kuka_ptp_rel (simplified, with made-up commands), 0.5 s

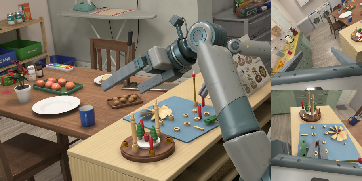R joints 26 63 -26 106 -87 61 -37, 599 -335 124, 37 60 -71, 85 -52 0, 12. L joints -9 74 64 129 -98 91 0, 460 553 491, 86 1 -52, -21 -91 -36, 128. Torso joints 747. Base. Camera -105 1473 876, 47 -81 -35, -88 -47 -9

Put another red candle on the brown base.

R: PTP_REL {A1 13.73, A2 -7.07, A3 -4.01, A4 -0.35, A5 -1.84, A6 9.84, A7 6.12}
R: GRIP(0.0)
